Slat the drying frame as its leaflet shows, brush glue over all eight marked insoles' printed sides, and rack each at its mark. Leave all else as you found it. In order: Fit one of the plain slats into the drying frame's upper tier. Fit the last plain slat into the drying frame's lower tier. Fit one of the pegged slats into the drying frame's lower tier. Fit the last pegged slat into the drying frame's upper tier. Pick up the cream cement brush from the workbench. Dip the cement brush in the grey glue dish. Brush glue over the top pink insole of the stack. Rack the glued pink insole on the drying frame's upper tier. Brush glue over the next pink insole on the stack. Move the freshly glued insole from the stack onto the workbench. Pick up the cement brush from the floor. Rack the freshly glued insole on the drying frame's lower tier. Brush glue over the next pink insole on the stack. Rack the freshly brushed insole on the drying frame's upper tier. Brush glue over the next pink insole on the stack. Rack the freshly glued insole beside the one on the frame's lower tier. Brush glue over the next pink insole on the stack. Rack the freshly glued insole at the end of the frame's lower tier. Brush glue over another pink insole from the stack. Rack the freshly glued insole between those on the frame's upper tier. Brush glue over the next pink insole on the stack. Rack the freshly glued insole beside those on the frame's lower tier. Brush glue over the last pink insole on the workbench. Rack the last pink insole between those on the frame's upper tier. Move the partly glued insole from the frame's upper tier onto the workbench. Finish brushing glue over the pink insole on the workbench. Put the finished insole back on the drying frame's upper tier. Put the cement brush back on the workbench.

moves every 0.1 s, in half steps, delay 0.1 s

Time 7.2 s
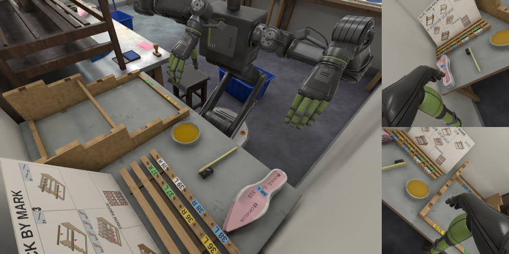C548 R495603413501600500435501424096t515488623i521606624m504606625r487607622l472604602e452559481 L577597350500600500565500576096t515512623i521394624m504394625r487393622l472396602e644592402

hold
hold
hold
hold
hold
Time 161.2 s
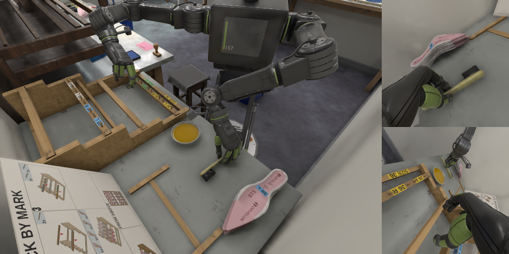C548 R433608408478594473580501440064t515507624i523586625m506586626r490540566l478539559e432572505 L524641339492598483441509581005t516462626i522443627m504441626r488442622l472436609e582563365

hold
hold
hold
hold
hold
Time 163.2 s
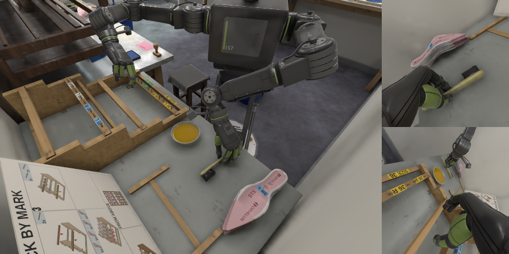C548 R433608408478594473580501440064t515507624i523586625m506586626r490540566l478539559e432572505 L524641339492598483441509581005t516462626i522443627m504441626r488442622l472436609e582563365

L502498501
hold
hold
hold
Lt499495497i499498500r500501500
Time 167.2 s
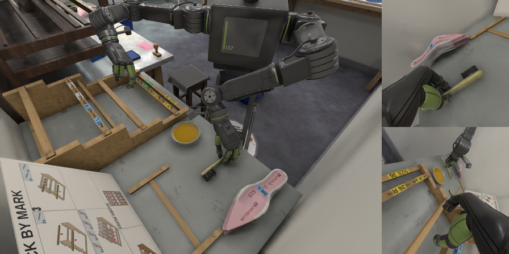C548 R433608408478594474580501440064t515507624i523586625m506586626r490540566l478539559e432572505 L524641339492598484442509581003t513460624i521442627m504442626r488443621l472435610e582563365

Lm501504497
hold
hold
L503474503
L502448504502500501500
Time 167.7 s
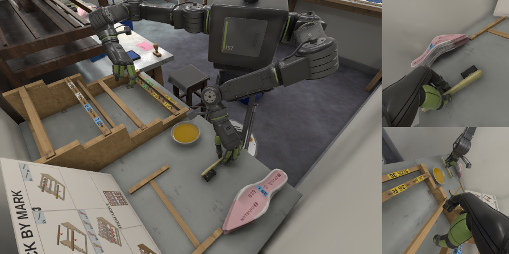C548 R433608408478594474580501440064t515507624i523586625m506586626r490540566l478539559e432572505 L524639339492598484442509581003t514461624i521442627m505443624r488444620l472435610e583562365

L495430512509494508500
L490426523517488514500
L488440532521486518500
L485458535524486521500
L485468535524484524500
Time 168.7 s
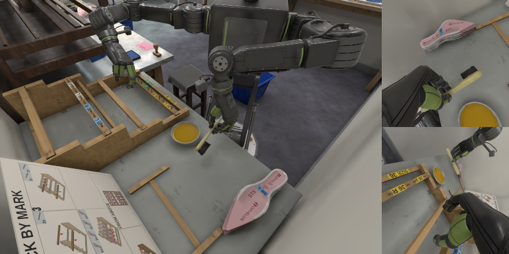C548 R433608408478594474580501440064t515507624i523586625m506586626r490540566l478539559e432572505 L515617356459590514429459558003t514461624i521442627m505443624r488444620l472435610e593556363

L488484535523484523500
L488486535523484523500
L488488535524484521500
L487492536524486521500
L485496535523486523500
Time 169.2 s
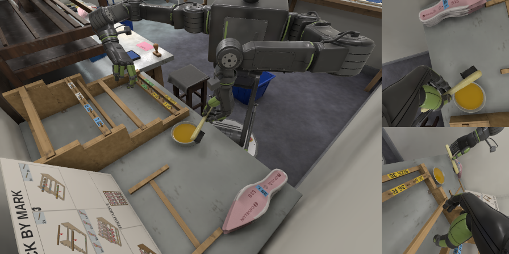C548 R433608408478594474580501440064t515507624i523586625m506586626r490540566l478539559e432572505 L510613366439575525433434535003t514461624i521442627m505443624r488444620l472435610e598561361

L485498535523484523500
L487500536524484521500
L488502538524484521500
L487502536524484521500
L486502538523484523500
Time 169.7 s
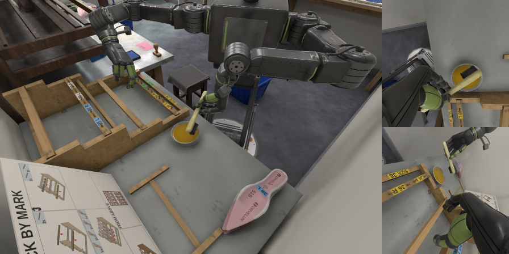C548 R433608408478594474580501440064t515507624i523586625m506586626r490540566l478539559e432572505 L505613376421555528445417509003t514461624i521442627m505443624r488444620l472435610e604569360

L487504536521486521500
L490504533521488518500
L493500523515490513500
L497500513508494509500
L499500507503498505500
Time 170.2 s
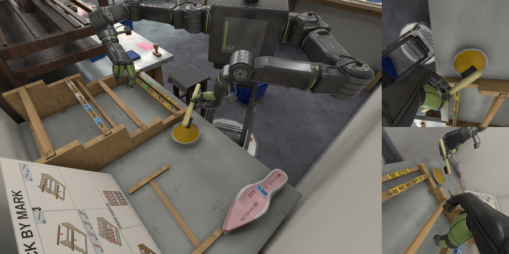C548 R433608408478594474580501440064t515507624i523586625m506586626r490540566l478539559e432572505 L501614383411538527458410490003t514461624i521442627m505443624r488444620l472435610e608577360

hold
hold
hold
hold
hold
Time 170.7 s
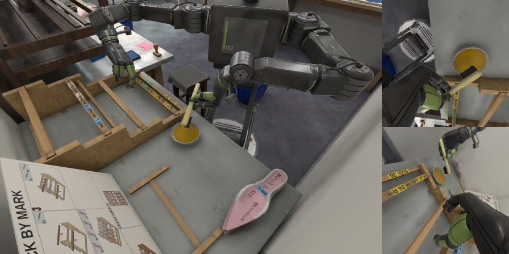C548 R433608408478594474580501440064t515507624i523586625m506586626r490540566l478539559e432572505 L501614384411537527459409490003t514461624i521442627m505443624r488444620l472435610e608577360

hold
hold
hold
hold
L505518504497498503500
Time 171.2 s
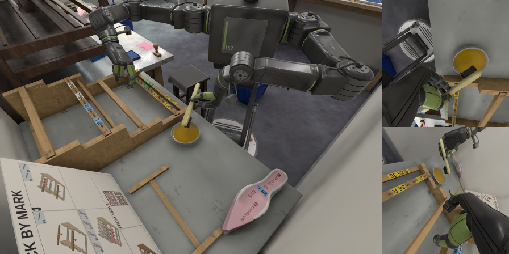C548 R433608408478594474580501440064t515507624i523586625m506586626r490540566l478539559e432572505 L501614384411537527459409490003t514461624i521442627m505443624r488444620l472435610e608577360

L506540508495498506500
L506552508
L505554504
L503548500
L503538500
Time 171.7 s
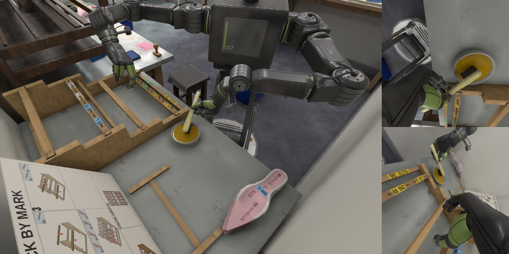C548 R433608408478594474580501440064t515507624i523586625m506586626r490540566l478539559e432572505 L501627385410535526462408492003t514461624i521442627m505443624r488444620l472435610e609585361

L503520500
L503500500
L502474501
L502452501
L502446501e493464496
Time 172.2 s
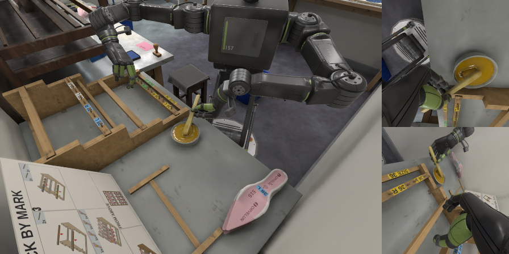C548 R433608408478594474580501440064t515507624i523586625m506586626r490540566l478539559e432572505 L501625384410535526462408492003t514461624i521442627m505443624r488444620l472435610e609584360

L503454503
L503472503
L503488500
hold
hold
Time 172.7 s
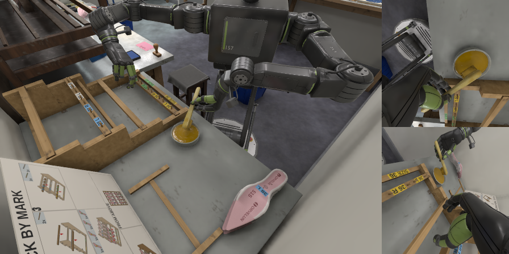C548 R433608408478594474580501440064t515507624i523586625m506586626r490540566l478539559e432572505 L501619384410535526461408492003t514461624i521442627m505443624r488444620l472435610e609579360

hold
hold
hold
hold
hold
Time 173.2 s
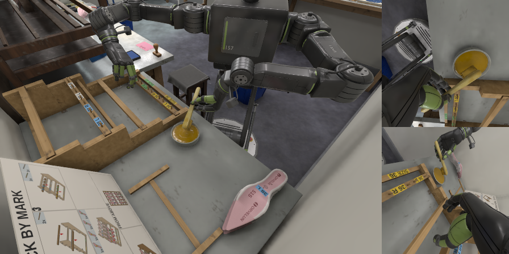C548 R433608408478594474580501440064t515507624i523586625m506586626r490540566l478539559e432572505 L501619384410535526461408492003t514461624i521442627m505443624r488444620l472435610e609579360

hold
hold
hold
hold
hold
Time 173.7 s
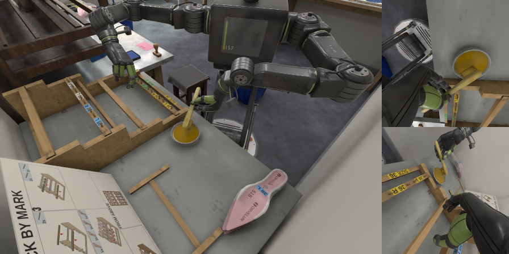C548 R433608408478594474580501440064t515507624i523586625m506586626r490540566l478539559e432572505 L501619384410535526461408492003t514461624i521442627m505443624r488444620l472435610e609579360

hold
hold
hold
hold
hold
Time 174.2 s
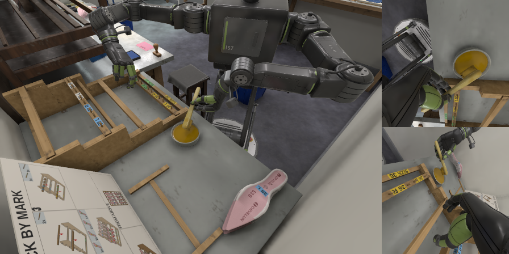C548 R433608408478594474580501440064t515507624i523586625m506586626r490540566l478539559e432572505 L501619384410535526461408492003t514461624i521442627m505443624r488444620l472435610e609579360

hold
hold
hold
hold
hold
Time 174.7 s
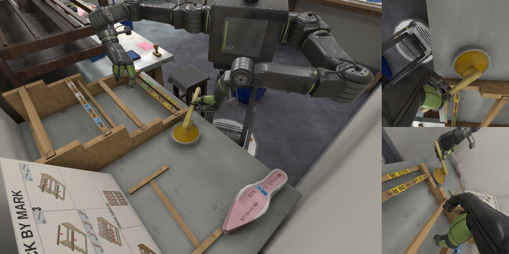C548 R433608408478594474580501440064t515507624i523586625m506586626r490540566l478539559e432572505 L501619384410535526461408492003t514461624i521442627m505443624r488444620l472435610e609579360

hold
hold
hold
hold
hold
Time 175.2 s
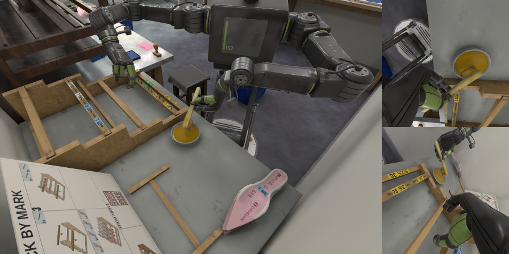C548 R433608408478594474580501440064t515507624i523586625m506586626r490540566l478539559e432572505 L501619384410535526461408492003t514461624i521442627m505443624r488444620l472435610e609579360

hold
hold
hold
hold
hold
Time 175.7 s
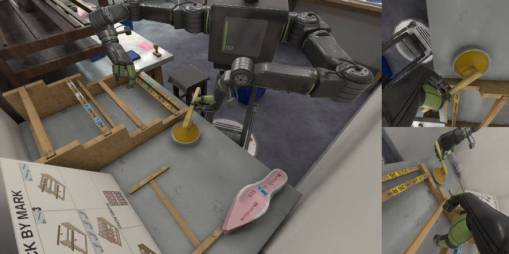C548 R433608408478594474580501440064t515507624i523586625m506586626r490540566l478539559e432572505 L501619384410535526461408492003t514461624i521442627m505443624r488444620l472435610e609579360

hold
hold
hold
hold
hold
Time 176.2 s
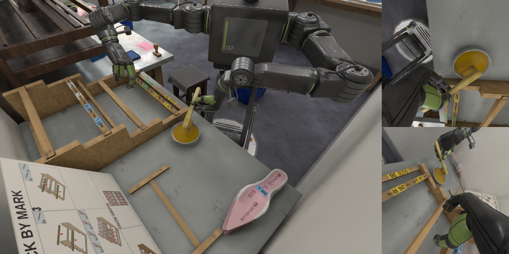C548 R433608408478594474580501440064t515507624i523586625m506586626r490540566l478539559e432572505 L501619384410535526461408492003t514461624i521442627m505443624r488444620l472435610e609579360

hold
hold
hold
hold
hold
